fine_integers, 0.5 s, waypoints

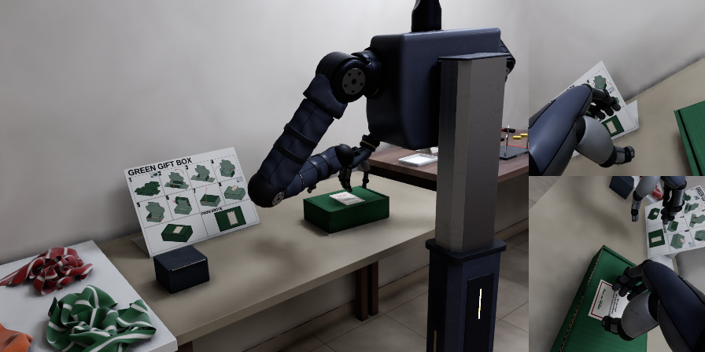R 426 -28 130, -1 -3 -100, 4 100 -3, 41, tips 15 19 124, 21 76 125, 4 74 125, -13 73 122, -28 75 110. L 423 181 183, 46 14 -87, -82 -31 -48, 60, tips 15 -10 124, 21 -84 125, 4 -84 126, -12 -84 121, -27 -87 110. Base. Camera -951 813 658, 90 -33 -28, -36 -93 -7
42640,-2793,12972,-599,-31334,484,4131,1504,1878,12445,2096,7612,12545,410,7404,12534,-1260,7324,12153,-2768,7515,10951,42319,18130,18293,-22268,15438,-4308,5958,1511,-951,12446,2126,-8417,12541,441,-8399,12559,-1231,-8449,12140,-2750,-8721,10961,0,0,0

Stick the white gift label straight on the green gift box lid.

43100,-13285,15850,-5045,-30461,-35,5971,1504,950,12431,2092,8414,12522,412,8378,12521,-1258,8450,12144,-2742,8657,10952,42318,18097,18287,-22263,15438,-4301,5999,1519,-944,12444,2123,-8437,12542,445,-8419,12562,-1227,-8469,12141,-2748,-8716,10962,-2,1,-4
